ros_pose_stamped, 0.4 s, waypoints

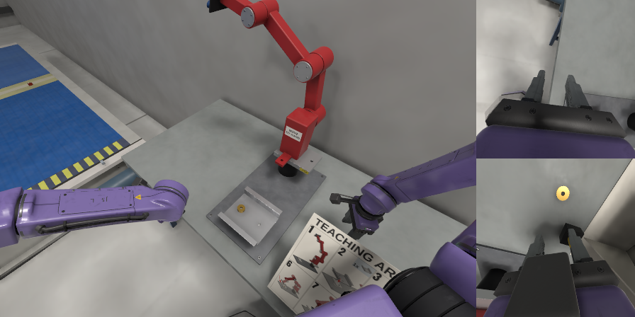R 285 -452 92, 0 1 -100, -87 49 1, 50. L 503 76 165, 49 13 -86, 50 -85 16, 42. Base. Head -18 48. Camera 126 -23 747, 64 -21 -74, -31 -95 0
right_pose: {position: {x: 0.2854, y: -0.4522, z: 0.0924}, orientation: {x: -0.507, y: 0.862, z: 0.004, w: 0.002}}
right_gripper: {position: 0.0501}
left_pose: {position: {x: 0.5029, y: 0.0761, z: 0.1652}, orientation: {x: 0.924, y: 0.274, z: 0.266, w: 0.006}}
left_gripper: {position: 0.0418}
base: {forward: 0.0000, left: 0.0000, turn_left: 0.000}
head: {pan: -0.315, tilt: 0.837}

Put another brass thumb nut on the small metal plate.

right_pose: {position: {x: 0.2295, y: -0.4947, z: 0.0574}, orientation: {x: -0.727, y: 0.687, z: 0.001, w: 0.002}}
left_pose: {position: {x: 0.5026, y: 0.0752, z: 0.1656}, orientation: {x: 0.924, y: 0.274, z: 0.266, w: 0.006}}
base: {forward: -0.0002, left: 0.0000, turn_left: 0.000}
head: {pan: -0.312, tilt: 0.837}
